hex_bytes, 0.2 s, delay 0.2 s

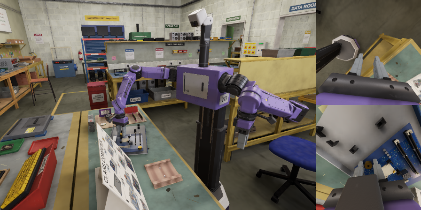R -251 569 1026, 0 100 0, 91 0 -42, 30. L 363 423 659, 0 100 0, -63 0 -78, 33. Base. Camera 599, -1 34 94, 100 2 0

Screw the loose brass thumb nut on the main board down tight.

8057FE8047FD8067F7AF5800800800800800800A6B800800800
